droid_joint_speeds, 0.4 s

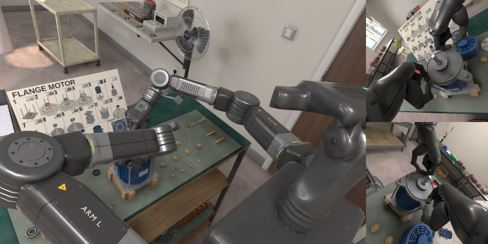R joints 87 22 -82 60 121 -77 -69, 535 -47 1042, -2 6 -100, -23 97 6, 3, tips 18 33 107, 19 57 108, 7 45 63, -10 43 56, -22 42 51. L joints 109 21 -108 117 65 -88 117, 433 52 1041, 3 1 -100, -95 -32 -3, 2, tips 18 -33 106, 22 -57 108, 6 -45 63, -11 -43 56, -22 -41 51. Torso joints 349. Base. Camera -4 337 1664, 52 -59 -62, -64 -75 17

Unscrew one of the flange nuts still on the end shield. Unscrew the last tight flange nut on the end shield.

[0.39, 0.38, -0.61, 0.97, -0.78, 1.08, 2.23, 0.93, 0.000, 0.002, -0.002, -0.003, 0.011, -0.002, 0.000, 0.000, 0.003, 0.000, -0.003, 0.003, -0.001, -0.003, 0.003, 0.03, 0.57, -0.12, 0.18, -0.29, 1.20, -1.52, 0.93, 0.000, -0.001, -0.002, -0.003, -0.011, -0.001, 0.000, 0.003, 0.009, 0.001, 0.001, 0.006, 0.000, 0.000, 0.000, -0.002, 0.000, 0.000, 0.000]
